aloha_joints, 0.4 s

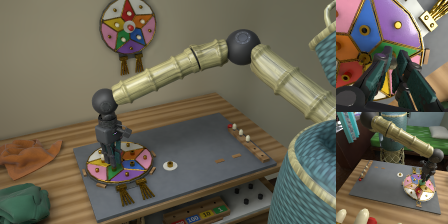R joints 115 -3 62 78 -56 -70 52, 742 251 863, -1 0 -100, -28 96 1, 12. Torso joints 487. Camera -221 667 1626, 72 -49 -49, -58 -81 -3
[2.011, -0.051, 1.082, 1.356, -0.986, -1.222, 0.899, 0.11, 0.487]

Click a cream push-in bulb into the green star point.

[1.996, -0.051, 1.078, 1.358, -0.999, -1.212, 0.905, 0.00, 0.486]
